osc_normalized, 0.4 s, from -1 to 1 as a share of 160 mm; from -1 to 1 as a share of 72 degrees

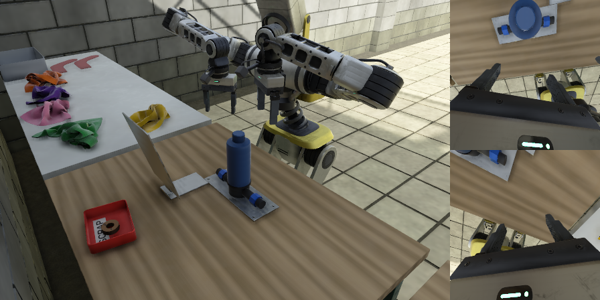R 305 -47 193, 0 0 -100, 59 -81 0, 82. L 311 186 258, 1 0 -100, -43 -90 0, 96. Base. Camera 929 794 644, -52 -69 -51, -79 62 -3

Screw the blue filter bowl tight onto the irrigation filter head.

[0.000, 0.000, 0.000, 0.000, 0.000, 0.000, -0.49, -0.174, 0.039, 0.087, 0.000, 0.000, 0.000, -0.75, 0.000, 0.000, 0.000]
